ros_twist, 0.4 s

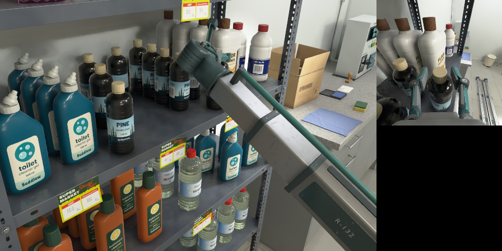R 750 -199 1450, 33 -92 -23, -94 -34 0, 52. Base. Camera 107 663 1756, 59 -66 -46, -74 -68 3

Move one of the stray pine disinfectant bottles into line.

twist: {linear: {x: -0.001, y: 0.000, z: 0.000}, angular: {x: 0.00, y: 0.00, z: 0.00}}
gripper: {position: 0.007}
cmd_vel: {linear: {x: 0.000, y: 0.000}, angular: {z: 0.000}}
